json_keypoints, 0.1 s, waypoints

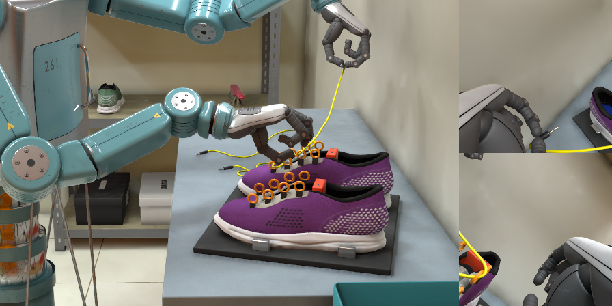R 644 -89 137, 67 13 -73, 73 7 68, 7, tips 18 31 107, 18 63 108, 6 43 74. L 688 179 237, -7 -29 -95, -100 1 7, 0, tips 18 -36 106, 21 -52 108, 7 -45 62. Base. Camera 839 -1374 555, -23 92 -31, 97 25 1
{"right": {"points": [564.0, -105.1, 224.9, 634.0, -90.1, 127.6, 653.9, -88.1, 146.1], "thumb": [18.1, 30.9, 106.6], "index": [18.0, 63.2, 108.3], "middle": [6.3, 43.2, 74.3]}, "left": {"points": [696.3, 213.6, 351.2, 677.8, 178.7, 237.5, 697.7, 178.6, 236.0], "thumb": [17.6, -35.7, 106.3], "index": [21.5, -52.2, 107.8], "middle": [6.7, -45.3, 62.4]}, "base": [0.0, 0.0, 0.000]}

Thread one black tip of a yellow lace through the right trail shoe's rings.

{"right": {"points": [584.7, -84.4, 239.7, 640.7, -69.8, 133.7, 663.2, -68.3, 149.3], "thumb": [18.2, 30.0, 106.5], "index": [18.0, 63.1, 108.2], "middle": [6.3, 43.2, 74.5]}, "left": {"points": [686.2, 168.7, 331.2, 668.3, 133.6, 217.4, 688.5, 133.5, 216.1], "thumb": [18.4, -41.8, 103.3], "index": [20.7, -44.4, 103.0], "middle": [6.7, -44.6, 63.5]}, "base": [0.2, 0.2, 0.000]}
